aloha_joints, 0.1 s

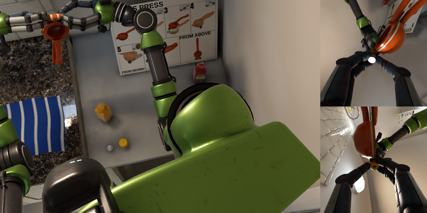R joints 21 12 100 84 -54 -144, 632 -198 487, 28 92 27, -96 26 11, 11, tips 0 -15 146, 12 12 147, -12 14 147. L joints -14 44 77 45 -84 -115, 655 -138 506, -31 -92 -23, 80 -13 -59, 4, tips 0 11 145, 12 -12 145, -12 -8 146. Torso joints 819. Base. Camera 8 -57 1347, 26 -20 -94, -61 -79 0
[-0.241, 0.767, 1.344, 0.778, -1.465, -2.012, 0.03, 0.000, 0.011, 0.145, 0.012, -0.012, 0.145, -0.012, -0.008, 0.146, 0.374, 0.216, 1.738, 1.468, -0.945, -2.514, 0.09, 0.000, -0.015, 0.146, 0.012, 0.012, 0.147, -0.012, 0.014, 0.147, 0.819, 0.000, 0.000, 0.000]

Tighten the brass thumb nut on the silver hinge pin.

[-0.227, 0.714, 1.364, 0.991, -1.226, -2.483, 0.00, 0.000, -0.004, 0.138, 0.012, 0.003, 0.139, -0.012, 0.003, 0.141, 0.389, 0.278, 1.755, 1.199, -1.255, -1.898, 0.00, 0.000, -0.002, 0.139, 0.012, 0.003, 0.143, -0.012, 0.004, 0.142, 0.819, 0.000, 0.000, 0.000]
